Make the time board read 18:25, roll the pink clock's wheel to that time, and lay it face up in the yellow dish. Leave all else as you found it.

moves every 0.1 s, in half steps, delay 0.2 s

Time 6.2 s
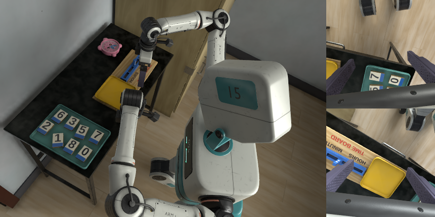C557 R519726435500600500492500400128e588663464 L507730358500600500492500400128e507674284

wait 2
R501500502500502500500
R503500505498506501500
R503502510496510502500
R504502512496514502500e514510506
R506504512496518502500e519512506
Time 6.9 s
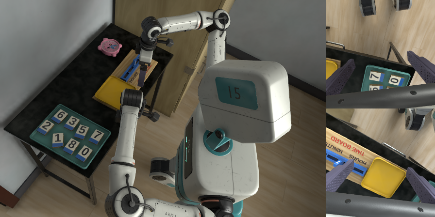C557 R519726435499600499489499401128e589664464 L507730358500600500492500400128e507674284

R507506514494522501500e520518508
R508508516492524502500e521524510
R508508516490528503500e522532511
R507512514489530501500e519532510
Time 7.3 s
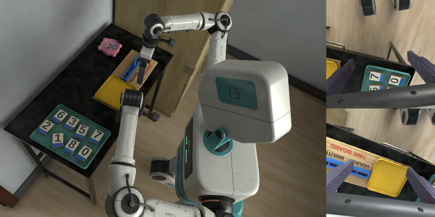C557 R521727438497600495474494404128e593667466 L507730358500600500492500400128e507674284

R506516511488530499500e514534511
R504518507488530499500e511542512
R502520504486530498500e511546512
R499522498485530497500e504546512
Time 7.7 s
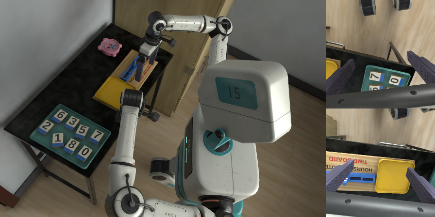C557 R522730441494599486453485413128e597675469 L507730358500600500492500400128e507674284

R495524491485528497500e497550511
R492524484484528495500e489552510
R488522477485526492500e482550509
R484522472486524491500e473546509
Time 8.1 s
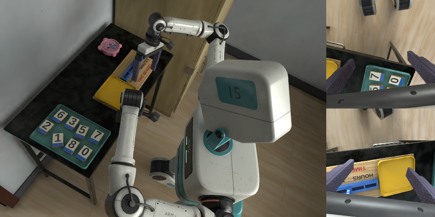C557 R521735440492597476434477428128e598686471 L507730358500600500492500400128e507674284

R482520469489522492500e467542506
R479516464491518491500e463538503
R477514460492516488500e455532501 Le501498502
R474510459494516489500e453524500
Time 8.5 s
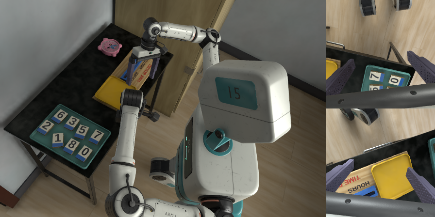C557 R518739433494594468421475444128e593696473 L507730358500600500492500400128e507674284

R473504456499516489500e445516499
R474504459502512490500e445506494 Le501498497
R476500463504512491500e448498495
R478496466507512492500e449490493
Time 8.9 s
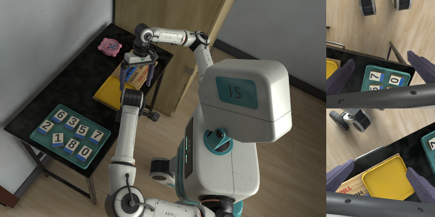C557 R512741424498594466413481454128e582702473 L507730358500600500492500400128e507673284

R479492473510512493500e451482492
R479492477512512494500e454476490 Le501498502
R481492481515512494500e457474486
R484488486516512496500e461472486
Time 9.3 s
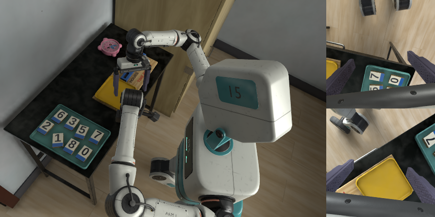C557 R507740417501596472408490462128e570700471 L507730358500600500492500400128e507673284

R486488489514512497500e469470487
R487488493515512499500e473468487
R489488497516512501500e477468487
R491488500514510502500e483472489
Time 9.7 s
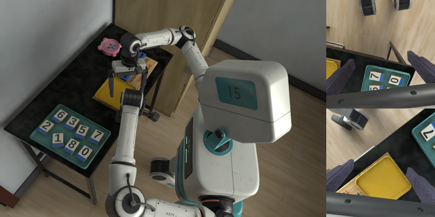C557 R504738414502599484405497470128e561694468 L507730358500600500492500400128e507673284

R492488502512510501500e488472490
R493490504512508501500e488474490
R493490504510506502500e491478491
R495492503507506501500e495484494
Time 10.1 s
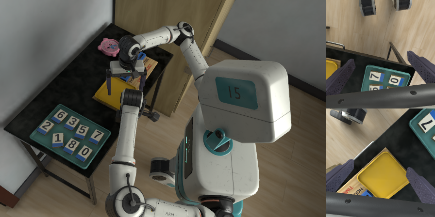C557 R502735414501600495402500478128e557687465 L507730358500600500492500400128e507673284

R496496502504504500500
R498498501503502501500
hold
hold
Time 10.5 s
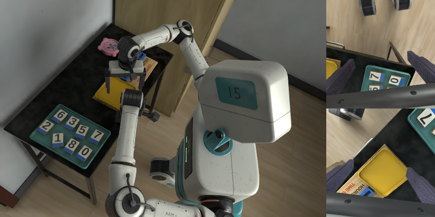C557 R501734415500600500402500482128e556683463 L507730358500600500492500400128e507673284

hold
B501500496
B504500488
B507500477
R501500502 B510500467
